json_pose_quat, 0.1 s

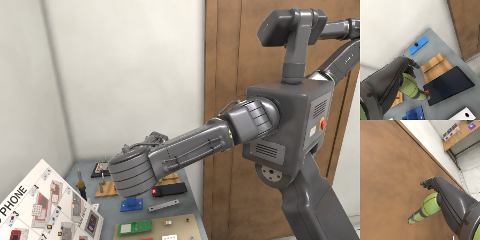R 215 -383 586, 82 -55 -14, -57 -80 -20, 96, tips 15 -12 123, 21 106 124, 4 106 125, -13 107 122, -28 104 102. L 414 246 77, 5 3 -100, -84 54 -2, 55, tips 14 1 125, 15 -95 126, 6 -43 74, -10 -40 66, -21 -39 59. Base. Camera -229 715 578, 69 -65 -32, -69 -73 -2
{"right": {"position": [0.215, -0.383, 0.586], "rotation": [0.125, 0.697, -0.294, 0.642], "gripper": 0.096, "thumb": [0.015, -0.012, 0.123], "index": [0.021, 0.106, 0.124], "middle": [0.004, 0.106, 0.125], "ring": [-0.013, 0.107, 0.122], "little": [-0.028, 0.104, 0.102]}, "left": {"position": [0.414, 0.246, 0.077], "rotation": [0.027, -0.479, 0.877, 0.002], "gripper": 0.055, "thumb": [0.014, 0.001, 0.125], "index": [0.015, -0.095, 0.126], "middle": [0.006, -0.043, 0.074], "ring": [-0.010, -0.040, 0.066], "little": [-0.021, -0.039, 0.059]}, "base": [0.000, 0.000, 0.000]}

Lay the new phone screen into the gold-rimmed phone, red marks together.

{"left": {"position": [0.377, 0.238, 0.071], "rotation": [0.009, -0.480, 0.877, -0.006], "gripper": 0.056, "index": [0.015, -0.095, 0.125], "ring": [-0.010, -0.041, 0.066], "little": [-0.021, -0.039, 0.060]}}
